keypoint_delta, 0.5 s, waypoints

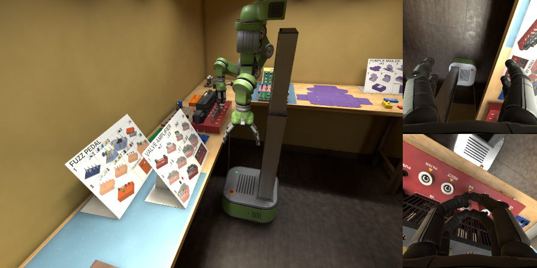R 109 573 1379, 0 100 0, 19 0 -98, 0, tips 19 -6 146, 18 7 147, -18 7 145, -18 -7 145. L 155 518 798, 0 100 0, -98 0 18, 126, tips 18 74 147, 18 -74 147, -18 -74 147, -18 74 147. Base. Camera 722, -2 51 86, 100 4 0

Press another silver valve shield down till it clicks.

R489512457501499506496499497t500504499i500495498m500498500r500503499 L501500499 B500500500
